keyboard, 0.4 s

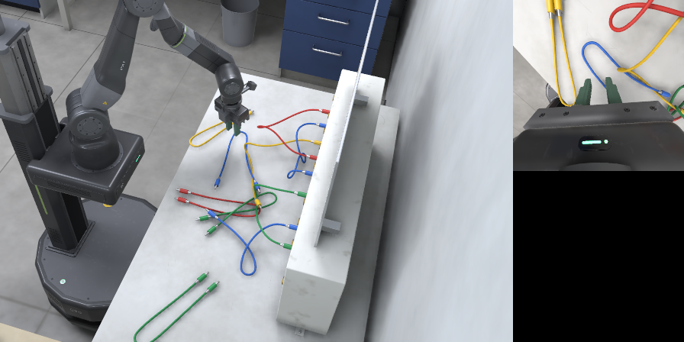R 3 1306 1287, 7 99 8, 74 0 -68, 26. Base. Camera 2190, 5 76 65, 100 -6 0

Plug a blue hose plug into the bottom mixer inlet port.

> a7 r1 s32 i1 e29 l3
